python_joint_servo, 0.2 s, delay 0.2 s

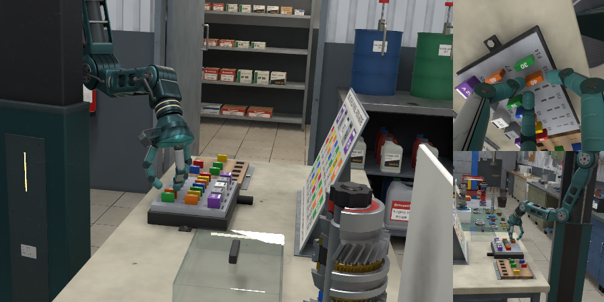R joints 118 10 90 -11 -59 -158, -136 -385 82, 2 -8 -100, 72 69 -4, 27, tips 0 -13 153, 32 18 151, -13 8 153. Torso joints 812. Base. Camera -1278 -896 480, 92 31 -25, 33 -94 5
arm.servo_j([2.059, 0.183, 1.568, -0.191, -1.033, -2.760])
arm.gripper.move(0.027)
arm.move_thumb(0.000, -0.013, 0.153)
arm.move_index(0.032, 0.018, 0.151)
arm.move_middle(-0.013, 0.008, 0.153)
torso.move(0.812)
base.move(0.000, 0.000, 0.000)

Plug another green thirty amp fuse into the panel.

arm.servo_j([1.875, 0.128, 1.745, -0.316, -1.216, -2.601])
arm.gripper.move(0.028)
arm.move_thumb(0.000, -0.015, 0.152)
arm.move_index(0.031, 0.018, 0.152)
arm.move_middle(-0.014, 0.008, 0.153)
